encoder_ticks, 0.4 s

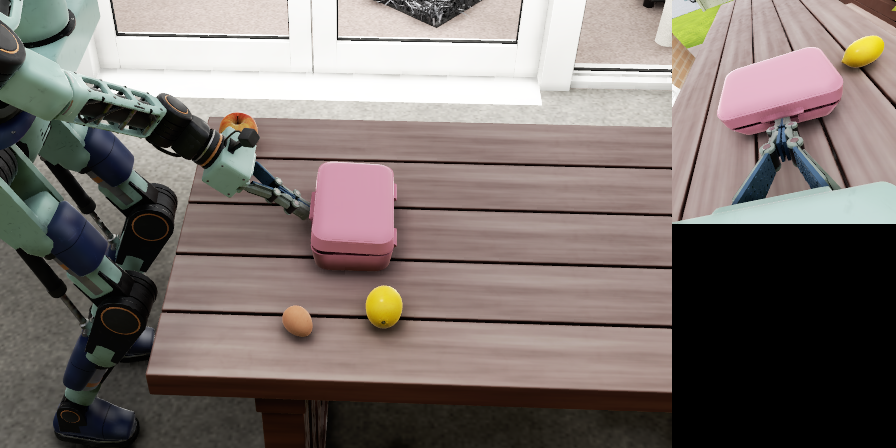R joints 83 83 44 129 -9 -40 -73, 494 -164 52, 76 0 -64, 0 -100 -1, 0. Torso joints 353. Camera 622 -1416 1155, -4 74 -67, 100 5 -1
2990,2993,2545,3512,1946,1595,1220,0,353

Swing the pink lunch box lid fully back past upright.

2971,2897,2599,3546,2031,1614,1239,0,352
